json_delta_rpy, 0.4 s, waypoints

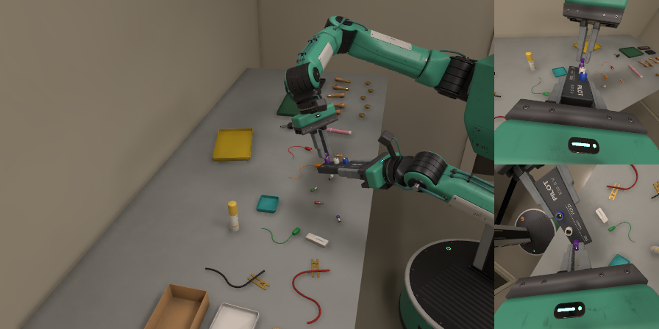R 630 -255 217, -6 39 -92, 98 -14 -12, 10. L 627 -165 211, 14 -92 -37, -99 -15 0, 43. Camera 1309 458 832, -43 -71 -55, -83 55 -7

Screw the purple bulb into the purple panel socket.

{"right": {"position": {"x": 0.2, "y": -0.2, "z": 0.0}, "rotation": {"roll": -0.4, "pitch": 3.2, "yaw": -7.8}, "grip": 0.00}, "left": {"position": {"x": -0.1, "y": -0.1, "z": 0.0}, "rotation": {"roll": 0.0, "pitch": 0.1, "yaw": -0.1}, "grip": 0.30}}
